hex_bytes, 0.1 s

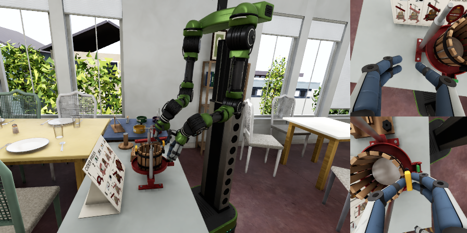R -49 442 997, 8 99 15, 98 -10 15, 7, tips 0 -12 145, 12 12 147, -12 13 146. L -4 444 826, -47 87 -15, -22 5 97, 27, tips 0 23 145, 12 -22 147, -12 -21 146. Base. Camera 1386, 1 27 96, 100 -5 0

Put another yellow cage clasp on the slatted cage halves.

7F7803803800800800FFF800800800800800800800800800800800800800800800C7C800800800800800800800800800800800800
